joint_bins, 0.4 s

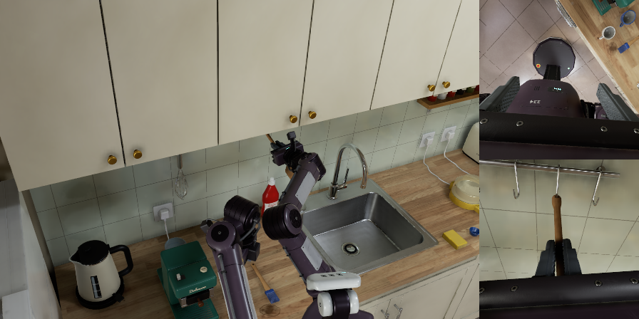R joints 143 -3 87 99 48 -16 11, 414 -714 497, 67 -70 -24, -68 -71 18, 10. L joints 164 7 -118 71 45 115 -77, 306 -37 556, 0 0 -100, 0 -100 0, 110. Torso joints 754. Camera 51 702 1489, 27 -76 -59, -94 -35 2

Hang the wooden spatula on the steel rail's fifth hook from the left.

117 130 149 152 97 65 133 0 128 128 128 128 128 128 128 255 128
